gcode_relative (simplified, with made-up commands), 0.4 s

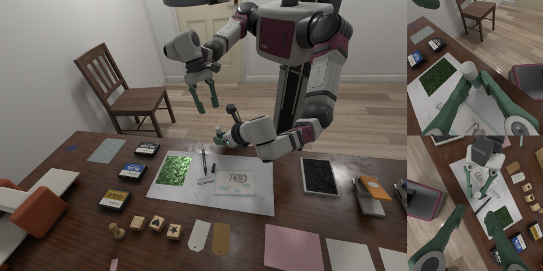R 519 117 974, 2 42 -91, 99 9 6, 42. L 517 179 868, 14 -76 -63, -98 -20 2, 18. Camera 778 627 1347, -30 -69 -66, -86 50 -13

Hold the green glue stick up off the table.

T1 G91 G1 X0.1 Y4.6 Z-13.6 A2.4 B3.3 C-8.5 S41.8
T2 G91 G1 X1.8 Y-28.8 Z-0.1 A-3.1 B-1.6 C-9.9 S0.0
